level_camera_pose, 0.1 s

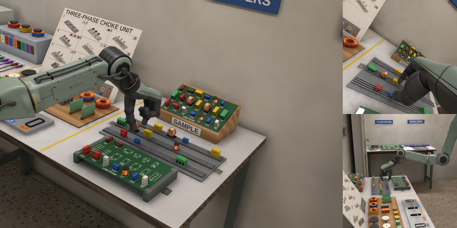R -34 548 1016, 3 100 3, 65 -4 76, 14, tips 20 32 149, 20 80 150, 8 52 89, -13 48 80. Base. Camera 628, 5 45 89, 99 -12 0
R492637504503600503565496576014t500500500i500500500m500500500r500500500 B500500500

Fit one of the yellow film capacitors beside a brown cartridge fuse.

R499638514503600503564496576013i500499500m500500501
